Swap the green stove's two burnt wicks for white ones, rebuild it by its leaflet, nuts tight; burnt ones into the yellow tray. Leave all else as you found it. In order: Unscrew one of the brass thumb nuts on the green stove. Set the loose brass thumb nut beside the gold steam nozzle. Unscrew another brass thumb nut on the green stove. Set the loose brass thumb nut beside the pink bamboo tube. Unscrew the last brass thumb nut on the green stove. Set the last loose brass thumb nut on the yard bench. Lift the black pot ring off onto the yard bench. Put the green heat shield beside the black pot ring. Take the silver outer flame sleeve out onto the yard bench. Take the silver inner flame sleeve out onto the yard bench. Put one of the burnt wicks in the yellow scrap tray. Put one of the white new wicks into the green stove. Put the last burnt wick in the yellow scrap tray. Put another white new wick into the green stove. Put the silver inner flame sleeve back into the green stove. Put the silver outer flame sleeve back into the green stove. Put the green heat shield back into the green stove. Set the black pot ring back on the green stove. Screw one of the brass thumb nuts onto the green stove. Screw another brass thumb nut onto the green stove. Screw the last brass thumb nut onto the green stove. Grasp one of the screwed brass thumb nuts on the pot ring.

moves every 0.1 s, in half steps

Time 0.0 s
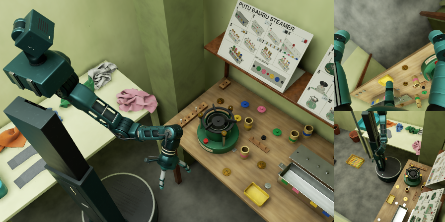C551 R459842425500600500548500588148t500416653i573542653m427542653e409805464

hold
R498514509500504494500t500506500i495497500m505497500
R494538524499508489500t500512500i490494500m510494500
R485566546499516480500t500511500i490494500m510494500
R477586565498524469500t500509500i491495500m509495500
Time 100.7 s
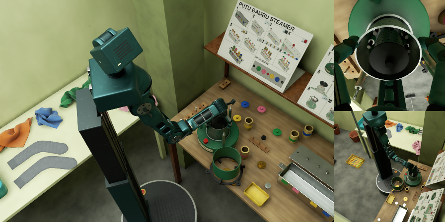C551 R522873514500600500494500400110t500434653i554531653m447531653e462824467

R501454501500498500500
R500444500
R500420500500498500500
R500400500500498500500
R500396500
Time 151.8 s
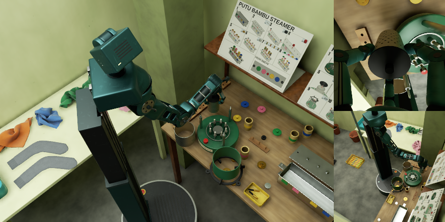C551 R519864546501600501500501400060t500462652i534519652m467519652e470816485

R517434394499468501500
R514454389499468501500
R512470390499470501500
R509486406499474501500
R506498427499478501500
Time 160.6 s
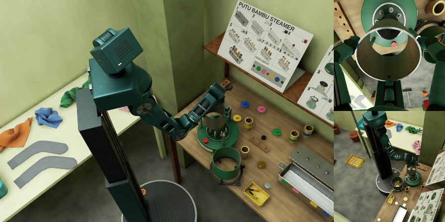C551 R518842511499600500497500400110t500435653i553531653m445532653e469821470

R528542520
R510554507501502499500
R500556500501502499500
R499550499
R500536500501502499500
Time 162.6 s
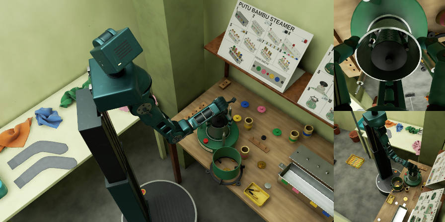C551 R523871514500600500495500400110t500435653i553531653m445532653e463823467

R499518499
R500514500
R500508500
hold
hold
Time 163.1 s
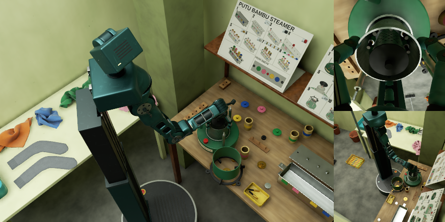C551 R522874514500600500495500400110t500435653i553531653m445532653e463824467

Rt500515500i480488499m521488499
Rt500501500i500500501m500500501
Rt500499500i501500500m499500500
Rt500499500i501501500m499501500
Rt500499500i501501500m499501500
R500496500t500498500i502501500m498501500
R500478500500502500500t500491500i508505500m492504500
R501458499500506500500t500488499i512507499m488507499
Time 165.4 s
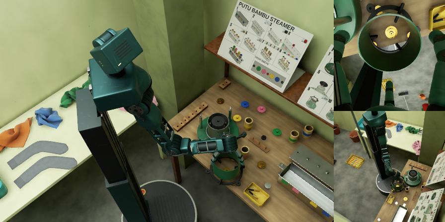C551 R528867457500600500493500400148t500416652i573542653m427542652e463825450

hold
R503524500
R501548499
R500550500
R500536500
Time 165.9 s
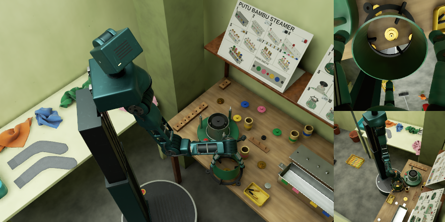C551 R528876457500600500493500400148t500416652i573542653m427542652e462825450

R500518500
R500506500
hold
R500500500
Rt500503500i498499500m502499500
Rt500509500i493496500m507496500
Rt500508501i497498501m504498501
Rt500512503i484491504m516491504
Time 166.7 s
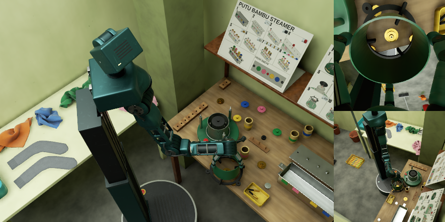C551 R528877457500600500493500400142t500422653i569540653m431540653e462825450

Rt500523504i467481504m533481504
Rt500533503i455474501m545474501
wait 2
R500498500500502500500
R500486500500508500500
R500466500500514500500
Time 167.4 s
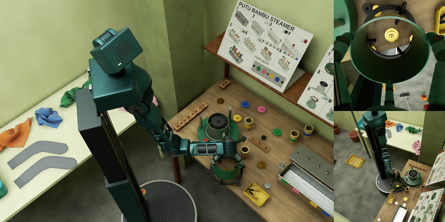C551 R528876457500600500491500400137t500424654i567538654m433539653e461825450

R497434506500526500500
R496408513500536500500
R495390520500540500500
R494384524500542500500
R493384532499542501500
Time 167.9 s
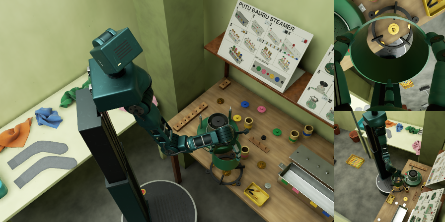C551 R527856460501600500465500406137t500424654i567538654m433539653e461825451

R492392541499540501500
R492412560500530500500
R491438578501516501500
R490464598501498501500
R489482614500484500500
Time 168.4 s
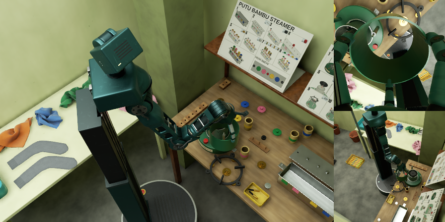C551 R525833478500600500443500418137t500424654i567538654m433539653e469822458

R488496621500474500500
R488502621500470500500
R489514614501468501500
R491530600503468500500
R495554571503468500500
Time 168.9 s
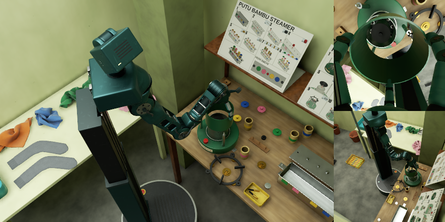C551 R522835509500600499466499406137t500424654i567538654m433539653e471820470

R498578541501466499500
R499596516501466499500
R500602503503466500500
R501590496501472501500
R501572496500478500500
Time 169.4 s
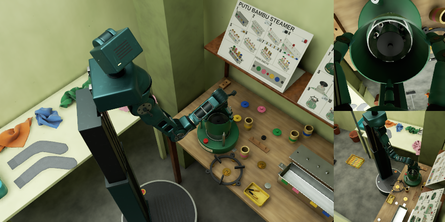C551 R522858514500600499495499400137t500424654i567538654m433539653e466822469

R500556497501482499500
R499544499501486499500
R500524500501492499500
R500508500
hold
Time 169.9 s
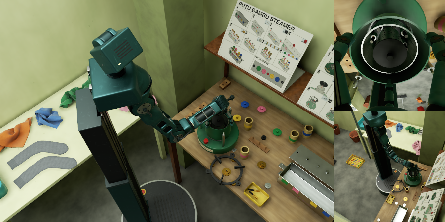C551 R522868514501600500505500400137t500424654i567538654m433539653e465823468

hold
R500504500i456476501m545475501
R500512500i456476501
R500516500i456476501
R500516500i456476501
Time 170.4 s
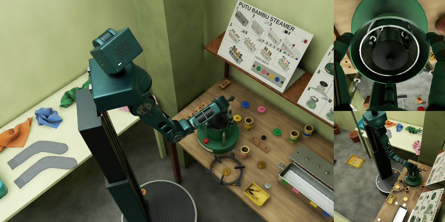C551 R522870514501600500505500400137t500424654i567538654m433539653e464823468

R500514500i456476501
R499514499i456476501
Ri456476501
Ri456476501
R500500500i456476501
Ri456477501
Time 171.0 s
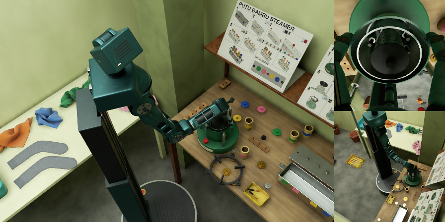C551 R522873514501600500505500400137t500424654i567538654m433539653e464823467

R500500500499500501500t500524503i467482503m534481503
Rt500508502i489494503m511494503
R500498500t500499500i501500500m499500500
R500498500500500500500t500499500
Rt500499500i501501500m499501500
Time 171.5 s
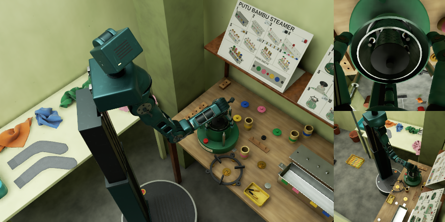C551 R522873514500600500505500400142t500422654i569540653m431540653e464823468

Rt500499501m499501501
R500496500500502500500t500498500i500500501
R500478500500512500500t500498500
R500460497500524500500
R505452483500534500500t500498500i501500500
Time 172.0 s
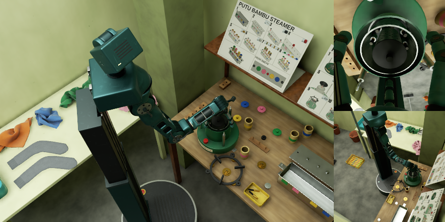C551 R523867514500600500493500400145t500418654i569540654m429541654e464823467

R511460464500540500500t500498499i502501499m499501499
R521476435500546500500t500498499i503502499m498501499
R528494412500550500500
R530512395499548501500i502501499
R530524392499540501500
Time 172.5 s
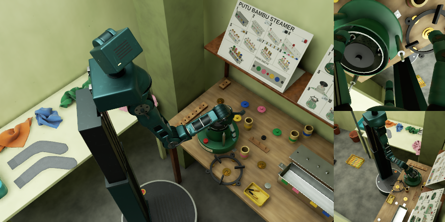C551 R528865493499600501453500411148t500416653i572542653m428542653e460825461

R520542397499516499500
R509556403499492499500
R501570409499472499500
R495576415499458499500
R494578420499452499500
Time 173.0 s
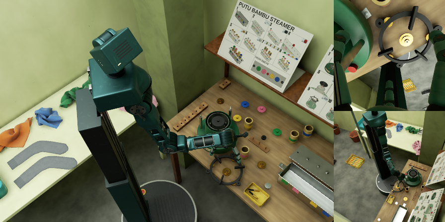C551 R529881469500600500469500405148t500416653i573542653m428542653e458826454

R495572425500452500500
R495558442500460500500
R495540461500470500500
R496522480499482499500
hold
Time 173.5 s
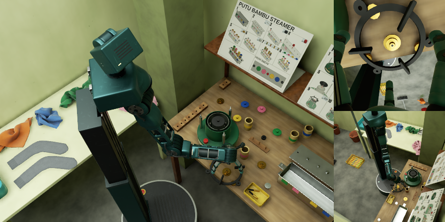C551 R528893457500600501497501400148t500416653i573542653m428542653e463824450

R500500500
hold
Rt500503500i498499500m502499500
R500508500t500509500i493496500m507496500
R500516500t500512500i490494500m509495500
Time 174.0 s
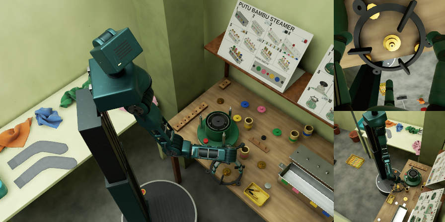C551 R528893457500600500497500400143t500420653i570540653m431540653e463824450

R500522500t500510499i491495499m509495499
R500522500t500507499i491495499m508495499
R500522500t500505500i491495500m509495500
R501522499t500505500i495497500m504498500
R500530500t500506500i497498500m504498500
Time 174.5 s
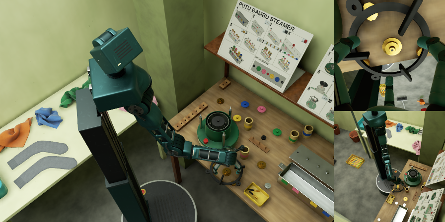C551 R528900457500600500497500400112t500434652i555532652m444532653e465824450

R500536500t500503501i489494500m510494500
R500534500t500497500i499499500m501499500
R500526500t500501500
R500516500
hold
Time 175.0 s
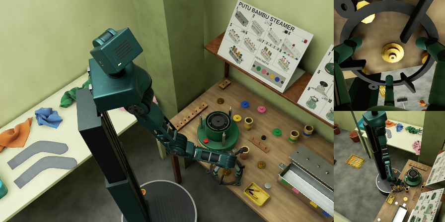C551 R528907457500600500496500400107t500437653i553531652m446531653e468823449

hold
hold
R500500500499500501500t500495500i505503500m495503500
R500502500t500489500i510506500m490506500
Rt500485500i513508500m487507500
hold
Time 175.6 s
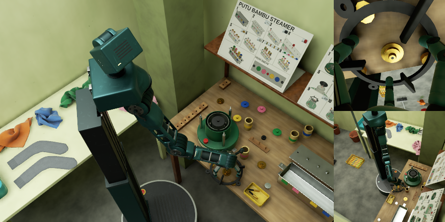C551 R528907457500600500496500400120t500431654i558534654m441534654e468823449

Rt500489498i512507498m490506498
Rt500487497i514508497m488507497
Rt500485496i515509496m487508496
Rt500484496i517510495m485509495
Rt500481495i519511494m483510495
Rt500480495i521512493m482510494
Rt500479494i522513492m480511493
R500502500i524514490m479512491
R501492501t500478493i525515489m477513490
R499476501t500477493i527516488m476514490
